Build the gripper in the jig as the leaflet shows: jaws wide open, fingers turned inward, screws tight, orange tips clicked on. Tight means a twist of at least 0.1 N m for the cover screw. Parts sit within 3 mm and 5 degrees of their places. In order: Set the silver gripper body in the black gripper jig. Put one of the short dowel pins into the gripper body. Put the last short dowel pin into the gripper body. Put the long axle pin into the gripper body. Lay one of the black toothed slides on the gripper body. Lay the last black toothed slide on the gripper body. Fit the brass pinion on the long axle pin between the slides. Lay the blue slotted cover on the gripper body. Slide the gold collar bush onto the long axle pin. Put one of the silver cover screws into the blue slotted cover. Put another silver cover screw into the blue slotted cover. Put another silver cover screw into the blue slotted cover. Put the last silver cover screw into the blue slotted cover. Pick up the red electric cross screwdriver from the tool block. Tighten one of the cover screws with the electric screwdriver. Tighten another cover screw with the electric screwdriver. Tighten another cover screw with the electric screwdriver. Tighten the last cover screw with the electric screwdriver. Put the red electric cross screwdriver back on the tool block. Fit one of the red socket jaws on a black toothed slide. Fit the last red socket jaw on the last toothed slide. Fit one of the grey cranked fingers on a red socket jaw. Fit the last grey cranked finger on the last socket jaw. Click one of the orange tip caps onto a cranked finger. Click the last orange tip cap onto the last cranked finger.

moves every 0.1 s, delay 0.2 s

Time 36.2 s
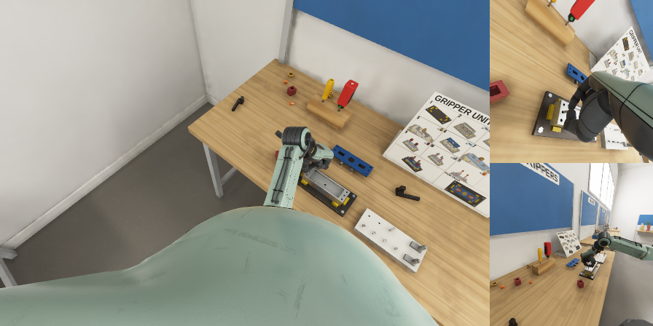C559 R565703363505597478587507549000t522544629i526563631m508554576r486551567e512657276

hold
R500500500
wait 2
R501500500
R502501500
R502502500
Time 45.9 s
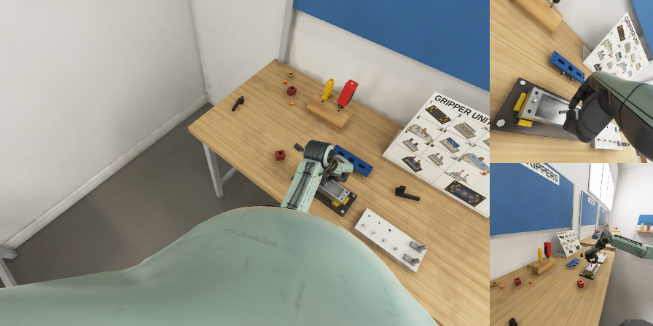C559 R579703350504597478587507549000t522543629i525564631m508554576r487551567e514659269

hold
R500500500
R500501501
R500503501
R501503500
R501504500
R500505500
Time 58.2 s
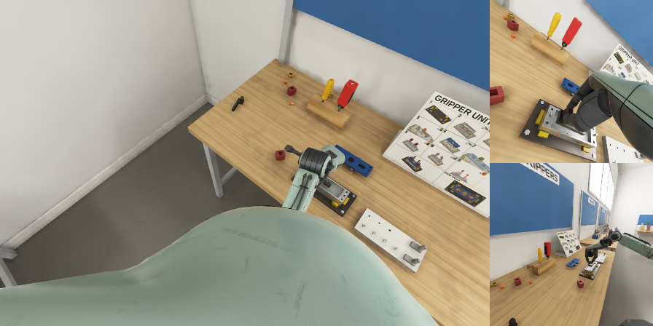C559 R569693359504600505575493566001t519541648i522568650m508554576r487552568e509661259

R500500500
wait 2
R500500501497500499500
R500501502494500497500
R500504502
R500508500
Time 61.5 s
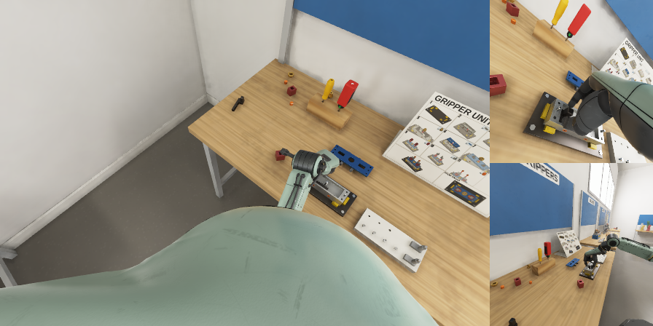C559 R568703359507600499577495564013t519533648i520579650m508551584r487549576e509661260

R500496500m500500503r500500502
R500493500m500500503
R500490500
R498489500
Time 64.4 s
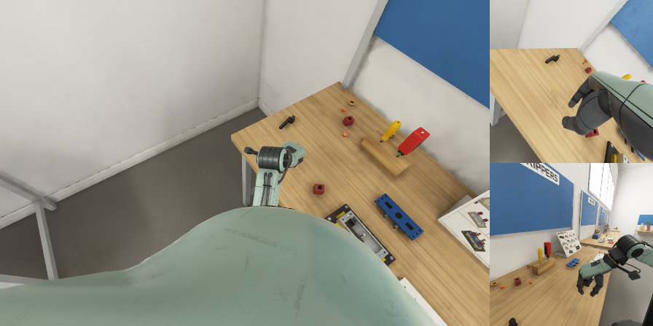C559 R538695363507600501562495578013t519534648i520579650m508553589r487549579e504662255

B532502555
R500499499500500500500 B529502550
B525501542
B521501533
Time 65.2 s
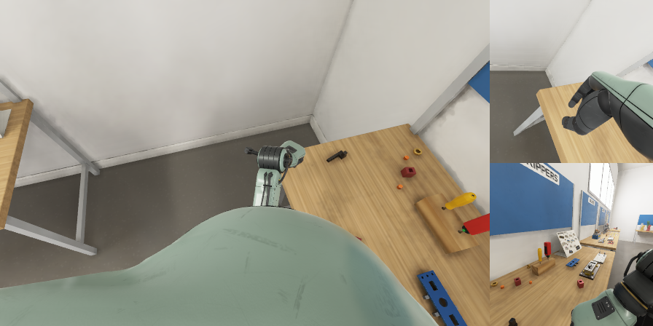C560 R538695363507600500562495578013t519534648i520579650m508553589r487549579e504662254

B510500485
B517500474
B524500464
B529499454
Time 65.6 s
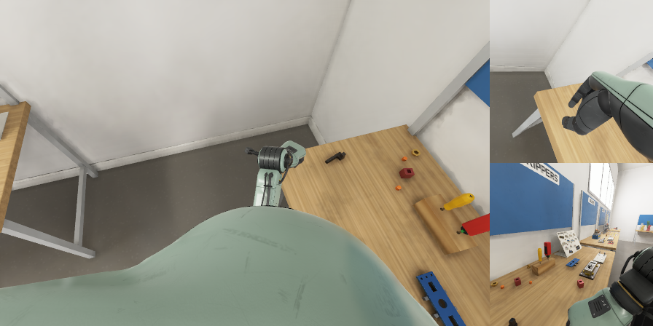C559 R538695364507600501562495578013t519534648i520579650m508553589r487549579e503662254

R501501501 B534499446
R502500499 B538498442
R501500499500501500500 B540498438
B541498437
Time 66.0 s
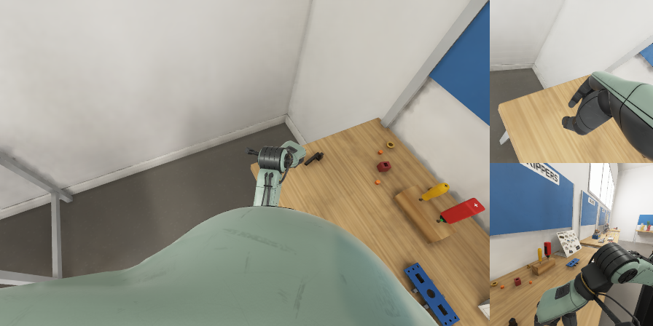C559 R539695363507600501562495578013t519534648i520579650m508553589r487549579e504662255

B541498437
R501500500 B540498438
B538498442
B534498449
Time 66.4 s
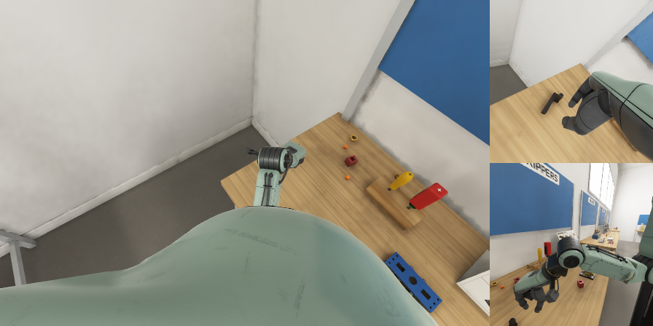C559 R539695363507600500563495578013t519534648i520579650m508553589r487549579e504662254

B528498456
R499499499 B522499466
B516499477
R498498499 B509499487
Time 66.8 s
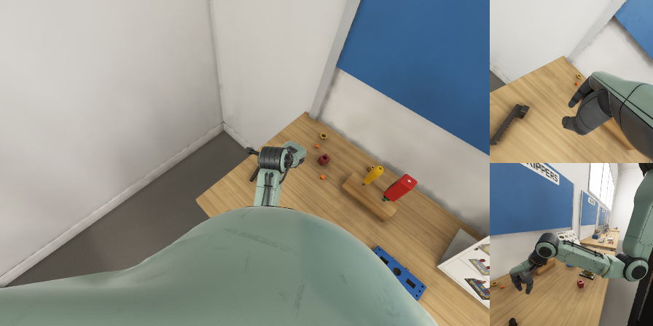C560 R538695363507600500563495578013t519534648i520579650m508553589r487549579e504662254

R498499500500499500500
hold
hold
hold
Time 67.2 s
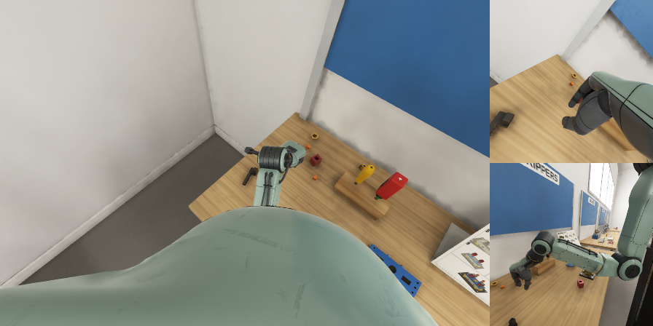C559 R538695363507600500562496578013t519534648i520579650m508553589r487549579e504662255

hold
R497500501500493500500t500498500i500501500 B500500500
R492500502500486500500t500495500i499505500
R488500502501480500500t500492500i499507500
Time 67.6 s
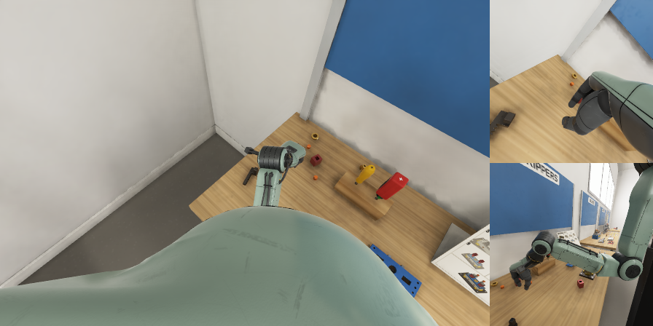C559 R537695363507600501558495581013t519534648i520579650m508553589r487549579e504662254

R486500503501474501500
R485500504501470501500
R484501505501469501500
R483501505501469502500
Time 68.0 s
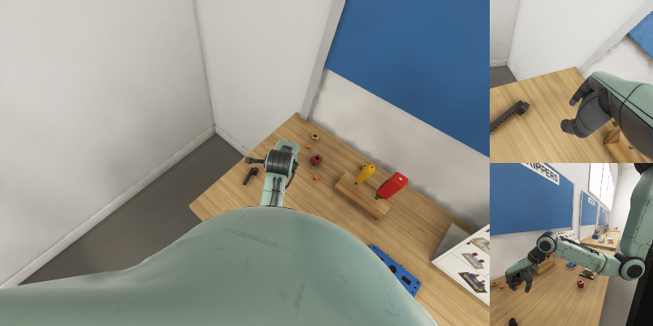C559 R531695365506600504524495597024t519526648i519586650m508553589r487549579e504662253

R483501505500468502500
R484501505500468502500
R484502505500468502500
R483502505500468502500
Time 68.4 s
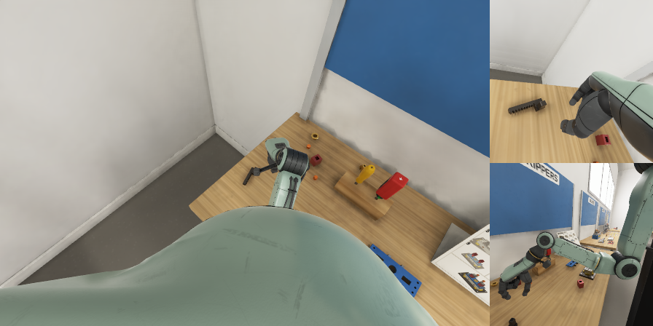C559 R524696367502600506476495597024t519526648i519586650m508553589r487549579e507662257

R483502505500469502500
R485503505499471502500
R486504505499474502500
R489504504499480501500
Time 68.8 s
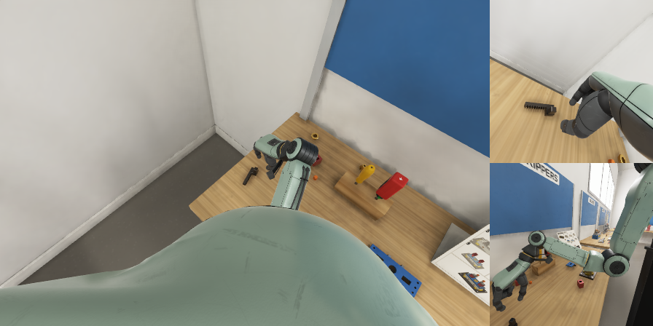C559 R515697370497600505431494572024t519526648i519586650m508553589r487549579e511660268

R492503502500485501500
R495503501500490501500
R498504501499495501500
R499503500
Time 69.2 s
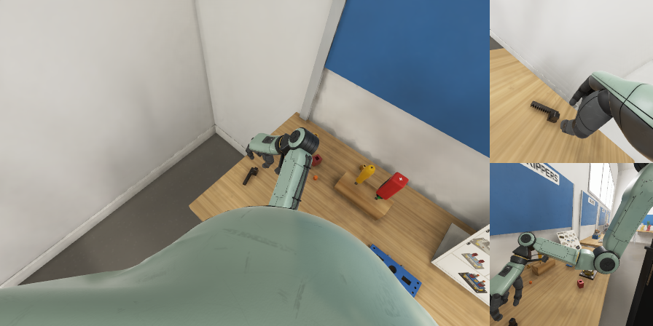C559 R512699371495600505418493557024t519526648i519586650m508553589r487549579e513657275

R500501500500499500500
hold
hold
hold
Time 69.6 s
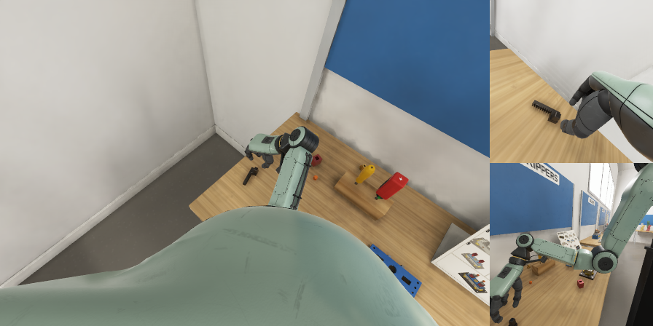C559 R512700371494600504417493556024t519526648i519586650m508553589r487549579e514657276

R499506498t500504500i500496500
R498512496t501505500i501494500
R497517495i501494500
R497518496t500504500i501494500
R499516497t500503500i501494500
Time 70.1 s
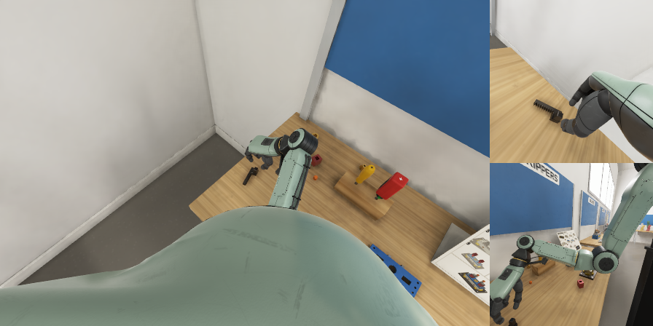C559 R511703370494600504417493556019t520530648i520582650m508553589r487549579e513658274

R500513499t499503500i500494500
R500509500t500503500i500494500
R500505500t500504500i500495500
Rt500504500i501494500
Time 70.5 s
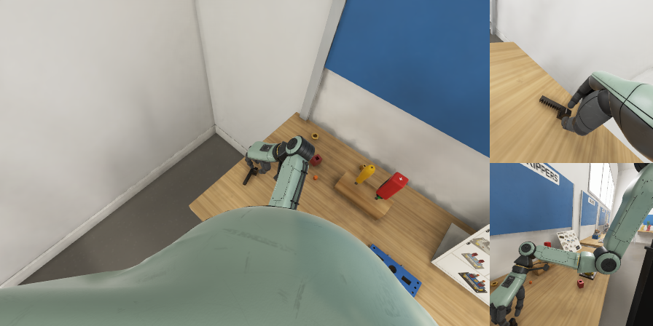C559 R511710369494600504417493556011t519533648i521574650m508553589r487549579e512658273

Rt500504500i501494500
R500500500t500504500i500499499
Rt500504500
Rt500503499i501494498
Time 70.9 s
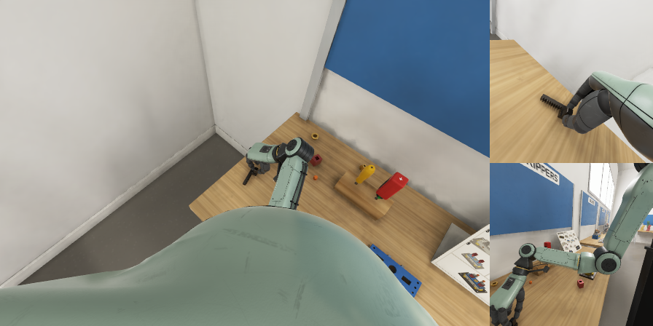C559 R511711369494600504417493556004t520538649i522569651m508553589r487549579e513658273

Rt501509497i502486496m500500497r500500497
Rt502515495i504479494m500500496
Rt502518494i504480493r500500496
Rm500500496r500500497
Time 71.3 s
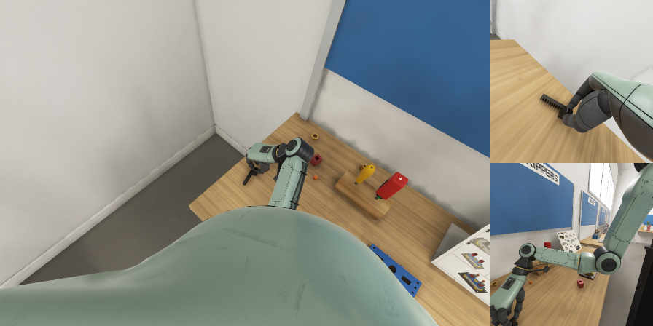C559 R511711369494600504417493556002t520539648i522567650m508553587r487549578e512658273

Rt501519494i501482493m500500496r500500497
Rm500500496r500500497
R500496500t502519494m500500496r500501497
R501491499500501500500t504519494m500500496r500501497
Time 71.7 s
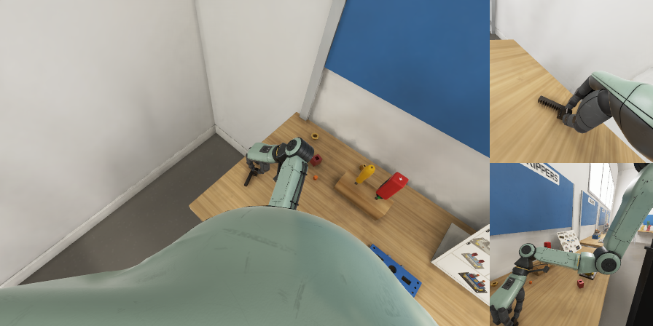C559 R511711369494600504417493556002t519539648i523566650m508553582r487549574e512658273

R503481495500502500500
R507473488500504500500m500501497r500501497
R515469476500509500500
R522469465500514500500
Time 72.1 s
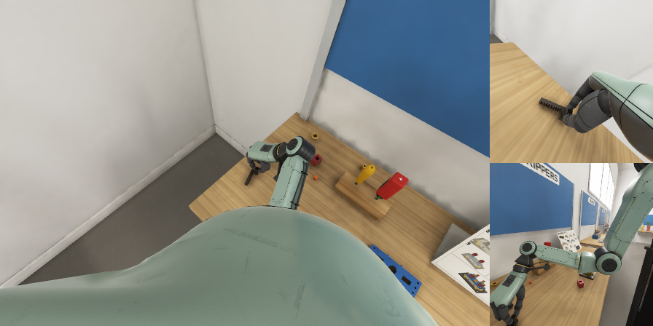C559 R512705367495600504419493558002t519539648i522566650m508553578r487550570e512659270

R528472456500518500500m500500499r500501499
R531477451499520500500
R533482448499521500500
R533486448499521500500
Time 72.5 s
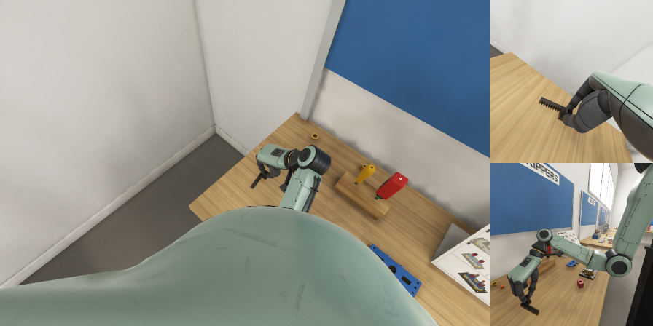C559 R522692351496600507434492575002t519539648i522566650m508554576r487551568e507662254

R532489449498521500500
R532491451498520500500
R531493453499519500500
R529495455499518499500
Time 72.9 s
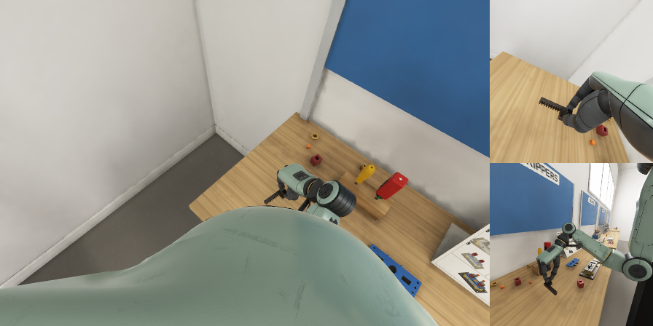C559 R537686328497600508461492592002t519539648i522566650m508554576r487551568e497662241

R527496457498518499500
R527497458498518500500
R527497459498517500500
R527498459498517499500
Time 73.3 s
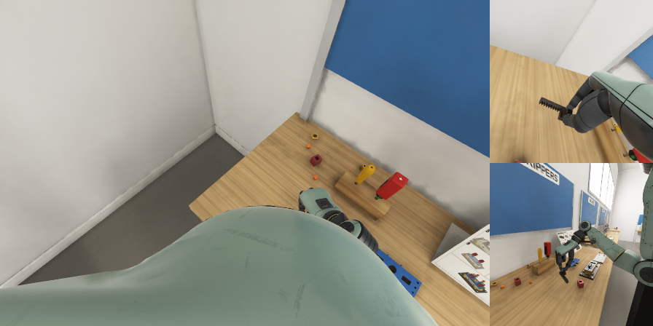C559 R549683308499600508489491599002t519539648i522566650m508554576r487551568e487661238

R527499458498517499500
R527499458498517500500
R528500457498518500500
R530501455499518500500
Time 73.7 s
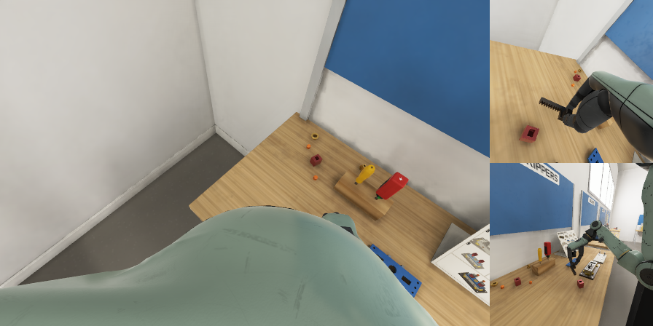C559 R561682290501600508515492599002t519539648i522566650m508554576r487551568e483661243

R531502453499519500500
R533503451498520500500
R534505448498521500500
R534506447498522500500
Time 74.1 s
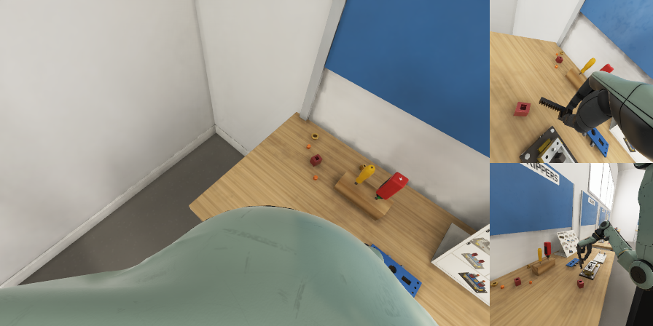C559 R574682270503600508542492590002t519539648i522566650m508554576r487551568e487661248

R533509449498521500500t505519494i503483493
R532512452498520499500
R525513461499516499500
R517514473499511500500
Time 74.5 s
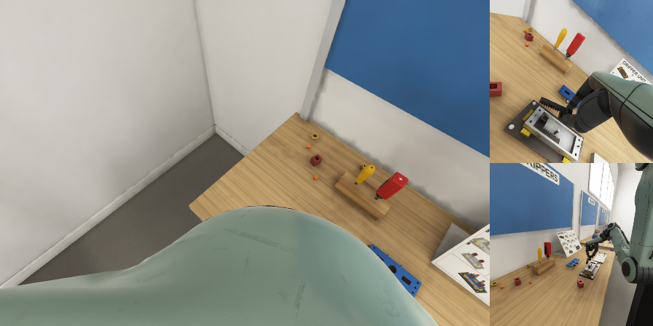C559 R589686247504600506568493573002t520539648i522566650m508554576r487551568e496662248

R510514485498507500500
R505512494
R501508498
R500503500
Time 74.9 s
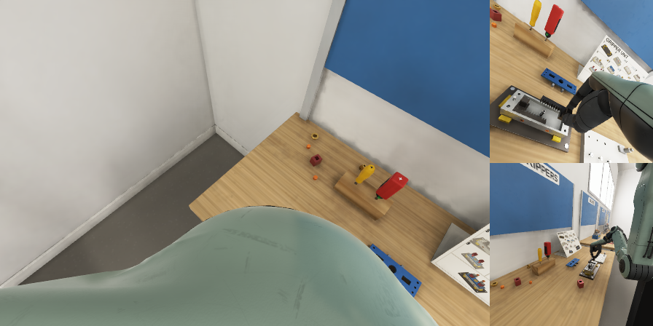C559 R595692237505600505579493562002t520539648i522566650m508554576r487551568e498662248

hold
hold
hold
hold
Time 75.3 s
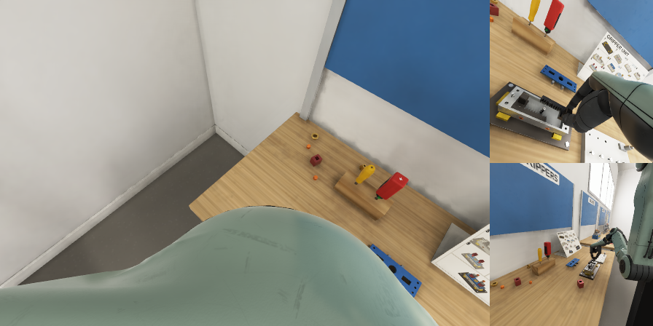C559 R595693237505600504578493562002t520539648i522566650m508554576r487551568e497662248

R501500499505496500500
R503500499509492501500
R503499499507494501500
R501500499
R499504500
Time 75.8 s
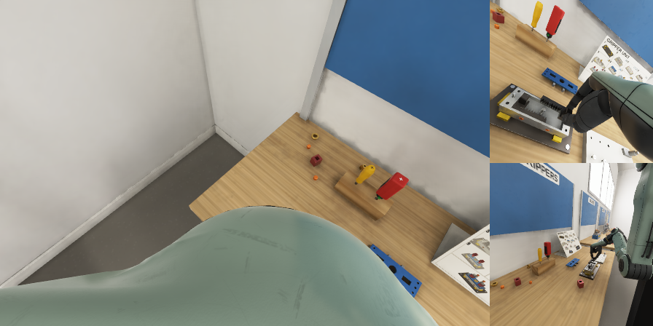C559 R596694237504599512574489566002t520539648i522566650m508554576r487551568e502663245

R499507501
R499508500
R500508499
R500509500
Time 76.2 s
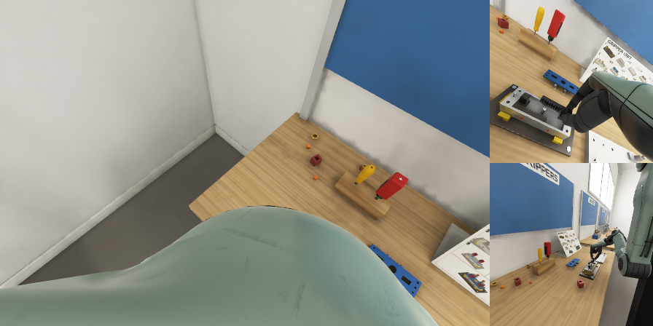C559 R596696237504599513574488567002t520539648i522566650m508554576r487551568e502663245

R500509500
R500507500
R500506500t502519494
R501505500
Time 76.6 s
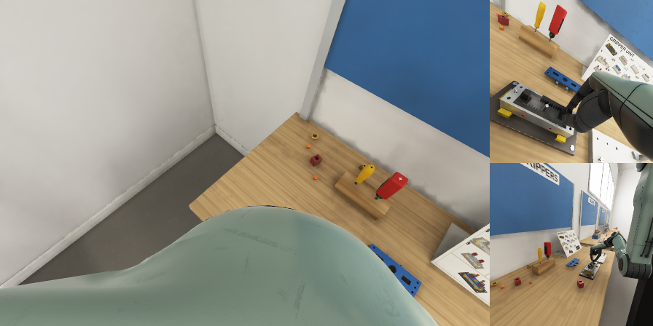C559 R596700237504599513574488567002t520539648i522566650m508554576r487551568e501663246

R502503500
R503501500500502500500
R502500500500503500500
R501499500
